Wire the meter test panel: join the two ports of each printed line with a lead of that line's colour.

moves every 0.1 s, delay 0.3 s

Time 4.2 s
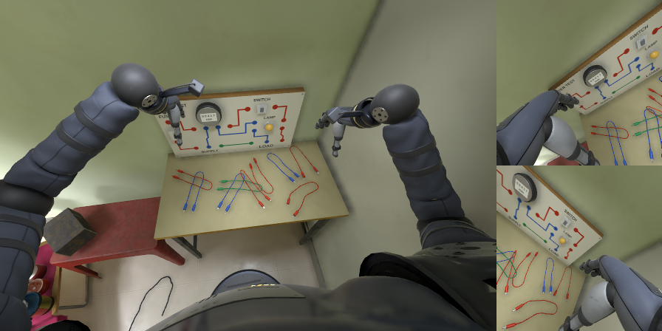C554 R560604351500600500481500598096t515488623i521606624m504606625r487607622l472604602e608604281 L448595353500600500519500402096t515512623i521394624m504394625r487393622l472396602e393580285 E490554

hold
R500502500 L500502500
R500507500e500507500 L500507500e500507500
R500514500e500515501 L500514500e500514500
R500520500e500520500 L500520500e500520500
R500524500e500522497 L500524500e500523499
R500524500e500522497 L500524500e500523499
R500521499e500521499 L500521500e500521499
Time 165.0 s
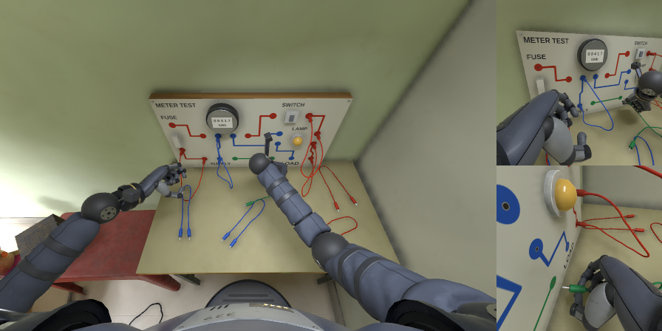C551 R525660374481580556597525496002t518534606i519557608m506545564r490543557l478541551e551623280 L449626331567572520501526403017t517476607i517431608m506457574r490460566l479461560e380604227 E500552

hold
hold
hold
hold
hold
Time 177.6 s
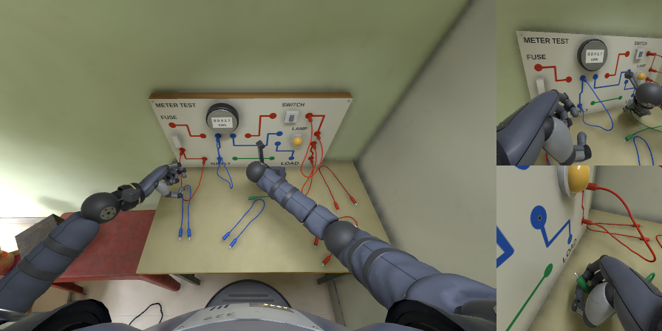C551 R525667372486585550599512508000t517540606i519551608m506545564r490543557l478541551e559619286 L449626332567572520501526403017t517476607i517431608m506457574r490460566l479461560e380604227 E500552

R500510497
R500508499499499500500
R500505500
R500502500
Rt501504498i501496497
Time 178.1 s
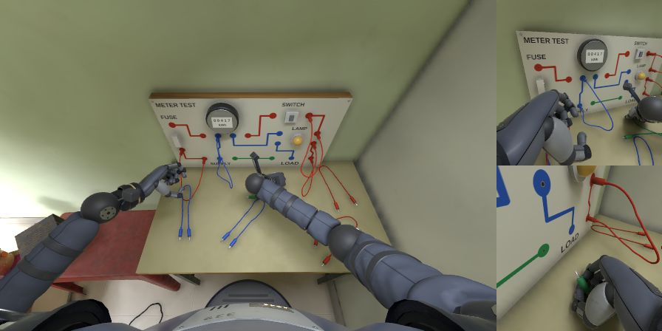C551 R525674367490588546598500522000t517540606i519551608m506544564r490542558l478541552e562620284 L449626332567572520501526403017t517476607i517431608m506457574r490460566l479461560e380604227 E500552

Rt501505498i501495497r499501499
Rt501506497m500500499l500500499
hold
Rt500501499i500499498m500500501r500500501l500500501
Rt500493501i499509499m500500502r500500503
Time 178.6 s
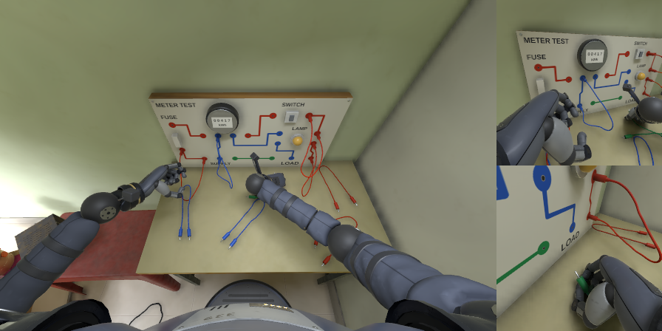C551 R525675367489588545597500522000t518540606i520551608m506545564r490542558l478541552e561620284 L449626332567572520501526403017t517476607i517431608m506457574r490460566l479461560e380604227 E500552

Rt499488499i498516500m500499506r500499504l500499504
Rt499485501i498517500m500499509r500498507
Rt499487502i497513500m500499509
Rt500493502i498509500m500500506r500498503l501500502
Rt500496500i499502500m500500502r500500502
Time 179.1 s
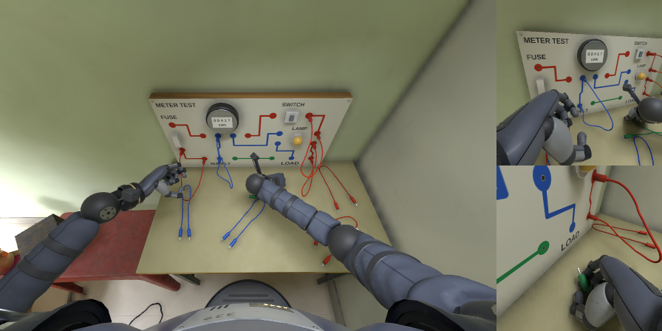C551 R525675367489588545597500522005t518533606i519562608m506544567r490542561l478541555e561620284 L449626332567572520501526403017t517476607i517431608m506457574r490460566l479461560e380604227 E500552

Ri500501500l501499503
Rt499503499i500496500m500500499r500501500
Rt500507499i501494499m500500497r500500497l501500499
Rt500509498i501492498
Rm500500497r500500497
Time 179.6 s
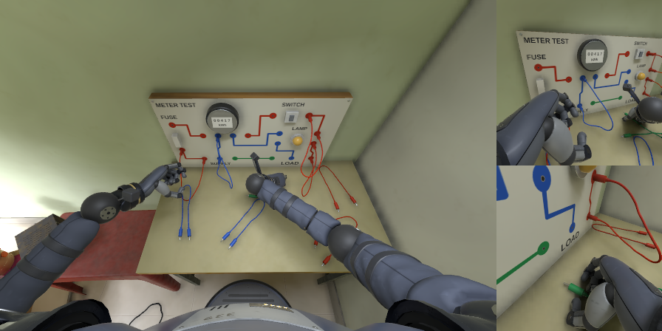C551 R525675367489588545597500522019t518523606i517572607m506544575r490540566l478540557e562620284 L449626332567572520501526403017t517476607i517431608m506457574r490460566l479461560e380604227 E500552

R500500500501500500500t499495501i499503501m500500502r500500502l500500502
R500498499502500500500r500500502l500500502
R500496498504500501500i499504502
R501494497506500501500t500497501r500500501l500499501
R501492497507500501500
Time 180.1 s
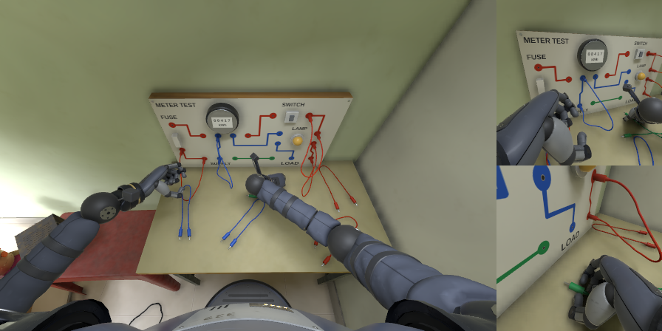C551 R525675367489588546597500522011t517529605i517566606m507543573r490540564l479540558e561620284 L449626332567572520501526403017t517476607i517431608m506457574r490460566l479461560e380604227 E500552

R502493496507500501500
R501494497505500501500
R500496498504500501500
hold
hold
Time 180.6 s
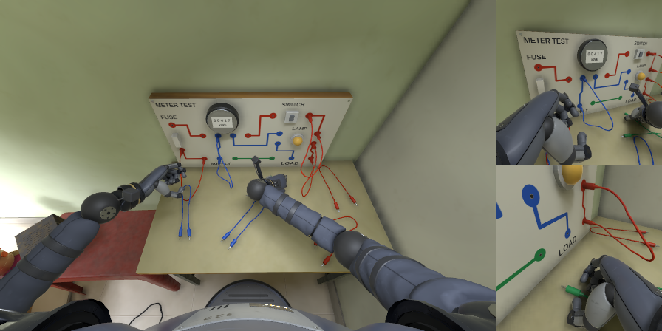C551 R525671366487582555597500523017t517524607i517569608m506544574r490540566l478539559e565622280 L449626332567572520501526403017t517476607i517431608m506457574r490460566l479461560e380604227 E500552

hold
R500500502500503500500t501505500i501495500
R499501503500506500500
R498504503500508500500i501495500
R498507502500507500500t500502500i500495500
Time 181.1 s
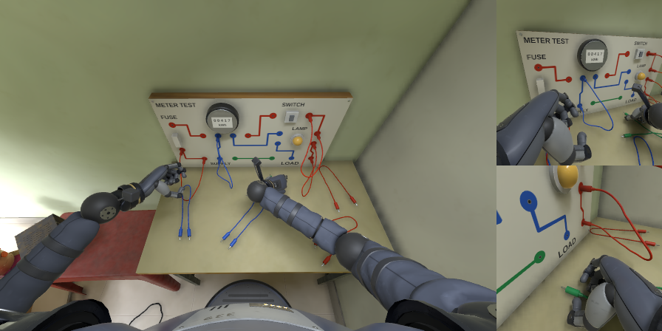C551 R525671366487581558598500522017t517524607i517569608m506544574r490540566l478539559e566622279 L449626332567572520501526403017t517476607i517431608m506457574r490460566l479461560e380604227 E500552

R499508501500504500500t500502500i500495500
R500507500i500495500
R500504499t500503500i501495500
R500502499t500504500i501495500
Rt500504500i501495500
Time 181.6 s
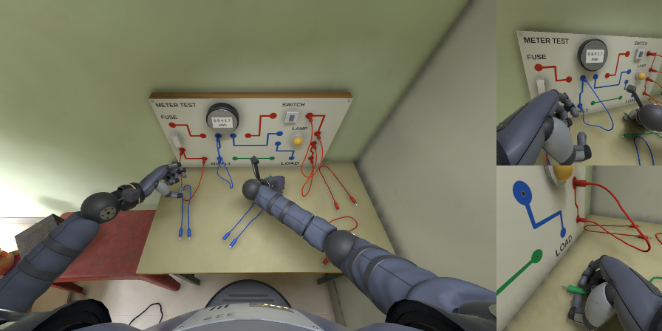C551 R525673367493581559599500512007t517530607i518561608m507544574r490540566l478539559e559622281 L449626332567572520501526403017t517476607i517431608m506457574r490460566l479461560e381604227 E500552

Rt500501500i500499500
Rt500503498i500496498m500500499
Rt501506496i501493496m500500497r500500497l500501498
Rt501509495i502491495l501500497
R500500500t501508496m500500497r500500497l501501497
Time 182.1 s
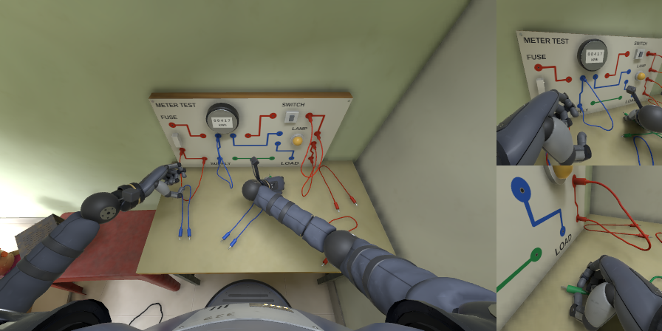C551 R525674367493581558599500512002t517533607i519556609m507544574r490540566l479539559e559622281 L449626332567572520501526403017t517476607i517431608m506457574r490460566l479461560e380604227 E500552

R500497500m500500497r500500497l501501498
R500491500500501501500m500500497r500500497l500500498e504498503
R500484500500501502500t500506497i500493496m500500497l500500498e506497503
R501478500500502503500t500504498i500495497m500500497r500500497l500500498e507497502
R502476499499503505500i500495498m500500497l500501498
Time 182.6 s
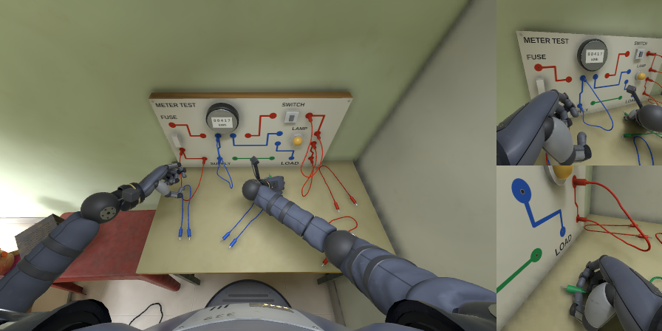C551 R525674367493581558599500512001t518534606i520556608m507544570r490540562l479540556e559622281 L449626332567572520501526403017t517476607i517431608m506457574r490460566l479461560e380604227 E500552

R502479498498505508500r500501498
R501485498498507511500m500501498
R501491501498507512500
R501494507498506511500
R501496515499505507500
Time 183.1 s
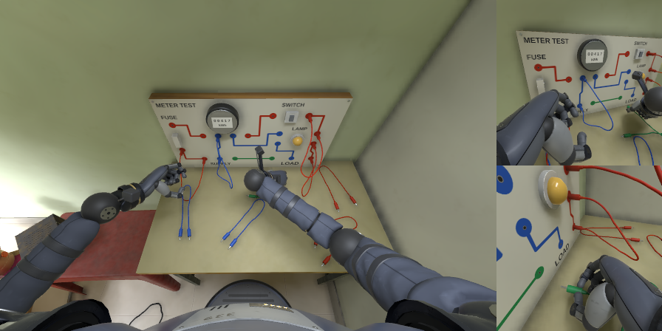C551 R525663366488581557599511505001t518534607i519556609m507544565r490541558l478541553e562621282 L449626332567572520501526403017t517476607i517431608m506457574r490460566l479461560e380604227 E500552

R500498521499503504500
R500499519499502503500
R500499513
R500500505
hold
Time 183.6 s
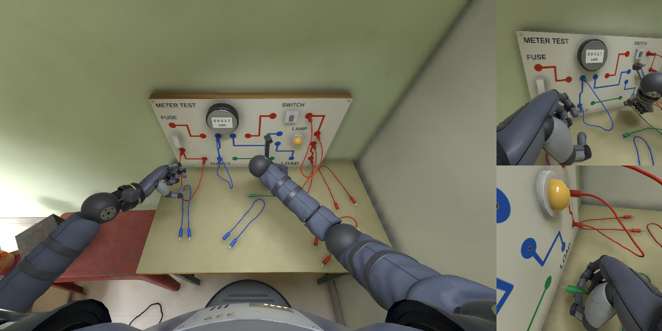C551 R525660373482581556597525495001t518534607i519556609m507545564r490541558l478541553e560620284 L449626332567572520501526403017t517476607i517431608m506457574r490460566l479461560e380604227 E500552

hold
hold
R501500502
R501500505
R501499507
R501500507500499500500
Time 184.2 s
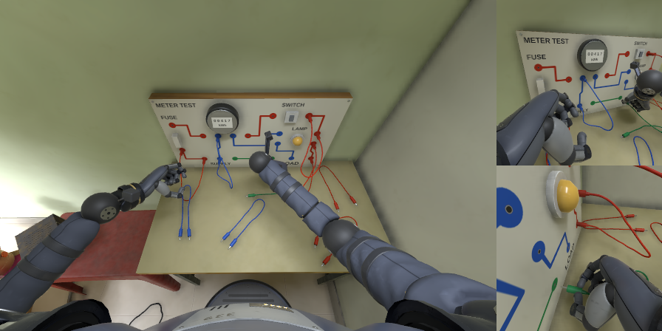C551 R525660375481581556596526495001t518534607i519556609m507545564r490541558l478541553e558618286 L449626332567572520501526403017t517476607i517431608m506457574r490460566l479461560e380604227 E500552

R500500507
R500499506e500496506
R500499505
R500500504i501494497m500500501r500501500
Rt501505498i501493496m499500500r500501499
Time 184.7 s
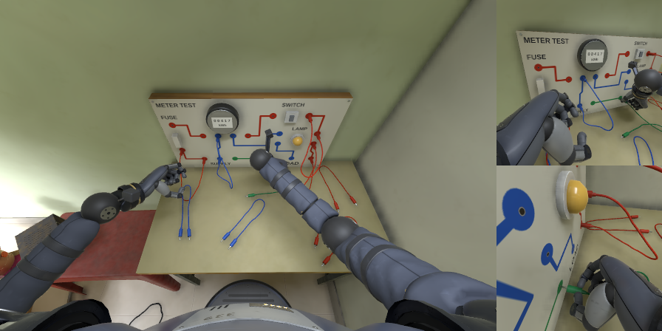C551 R526660378481581556597526496001t518534607i519556609m507545564r490541558l478541553e557617288 L449626332567572520501526403017t517476607i517431608m506457574r490460566l479461560e380604227 E500552

Rm500500499l500501499
Rt501506497i501492495r500501498
Rt502507497i502491495l500501499
Rt502510495i502489493
R500500503t502514493i503486491
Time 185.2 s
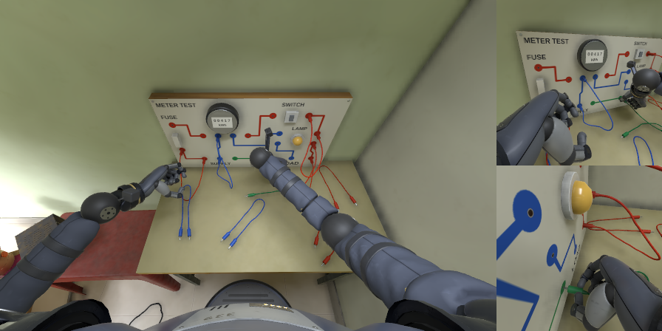C551 R526660380481581556597526496001t517534607i518556609m506545564r490542558l478541552e557616290 L449626332567572520501526403017t517476607i517431608m506457574r490460566l479461560e380604228 E500552

R500500504i503485490m500500499
R500499506
R500499506t502515492
R499499506
R499499507
R500499507
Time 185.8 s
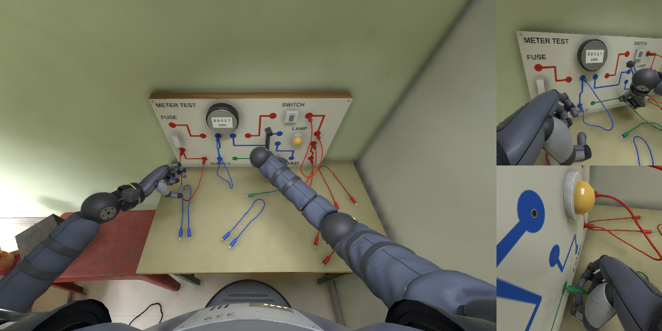C551 R526660381481581556597526496001t517534607i519556609m507545563r490542556l478542551e557616290 L449626332567572520501526403017t517476607i517431608m506457574r490460566l479461560e380604227 E500552

R500499508
R500499509t505514493l500500499
R499499508
hold
R500499506
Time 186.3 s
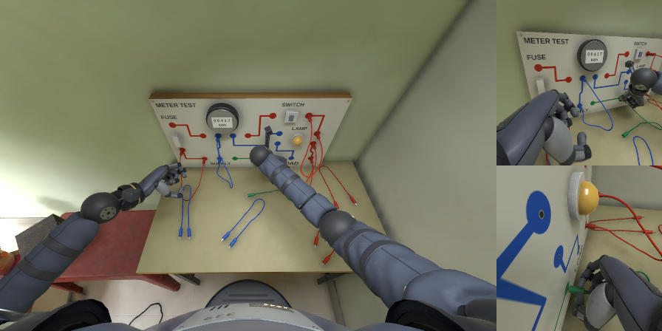C551 R526660382481581556597526496001t515535606i519556609m507545563r490542556l478542551e556615292 L449626332567572520501526403017t517476607i517431608m506457574r490460566l479461560e380604228 E500552

hold
hold
R500499505t504513494i502486492m500500501l500499501
R500499502t504506497i501494495m500499505r500498502l501498504
R500500500t503499500i499503498m500501507r500498507l501498506
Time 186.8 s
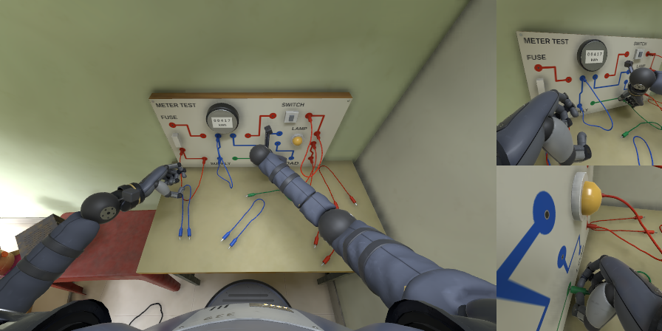C551 R526660383481581556597526495001t515535606i519556609m507545563r490542556l478542551e556614292 L449626332567572520501526403017t517476607i517431608m506457574r490460566l479461560e380604228 E500552

R501500499t503496501i499507499m500499509r500498509
R501500499i499507500m500499507
R501501498r500501503l500500502
R500502496t500499500i500501500r500500502
R499502493500498500500l500500502
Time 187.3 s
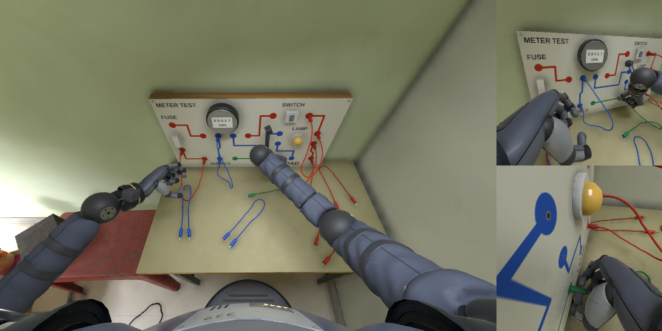C551 R526660383481580556597526496005t518532606i518561607m507544571r490540564l479540556e556615291 L449626332567572520501526403017t517476607i517431608m506457574r490460566l479461560e380604227 E500552

R499503491499497500500i500499500
R499503491499497500500t500501500
R499503492
R499502494500499500500l501499501
hold
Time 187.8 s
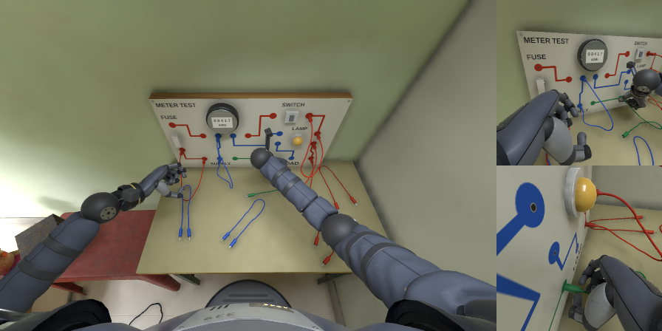C551 R525661379479581555597526498007t518530607i518563608m507543574r490540566l478540559e557616289 L449626332567572520501526403017t517476607i517431608m506457574r490460566l479461560e380604227 E500552

Rm499501501
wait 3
R500500501t499505500i500495500
hold
R500500501i501495500
Ri501495500
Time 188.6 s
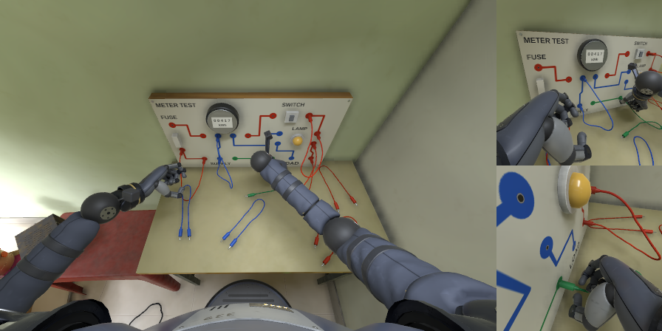C551 R525662377479581555597526500006t518532607i518563608m506544575r490540567l479539560e559618288 L449626332567572520501526403017t517476607i517431608m506457574r490460566l479461560e380604227 E500552

Ri501495500
Rt500501500i500495500
Rt500502499i500495499
Rt501500499i500500499
Rt501503498i501495497m500500499r500500499l500500499
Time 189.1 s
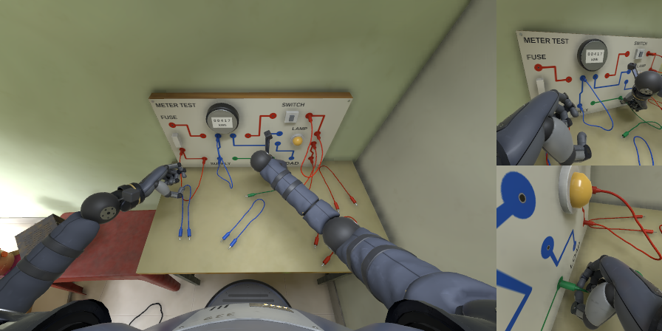C551 R525662378479581555597526500000t517537607i519555608m506544575r490540567l479539560e558617288 L449626332567572520501526403017t517476607i517431608m506457574r490460566l479461560e380604227 E500552

Rt501507496i501492495m501500497r500500497l500500497
Rt502509495i502489494
R500499501t501510495m500500497r500500497l501500497
R500498502i502490494m500500497r500500497l501501497
R500498503t501510495i502490494m500500497
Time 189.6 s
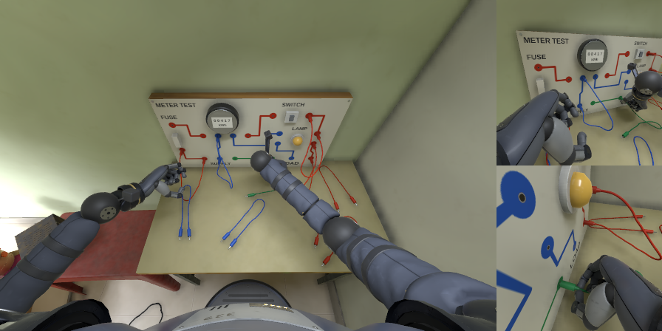C551 R525662378479581555597526500000t517537606i519553608m506544572r490540565l479539558e558617288 L449626332567572520501526403017t517476607i517431608m506457574r490460566l479461560e380604227 E500552

R500498505t502512494i503488493m500500497r500500497l500500498
R500498506t502513492i503487491m500500497r500500497l500500498
R499498507t502515491i503485490m500500497l500500498
R499498508t503516490i504484489m500500497r499501497l500501498
R499497509t502516491m500500497
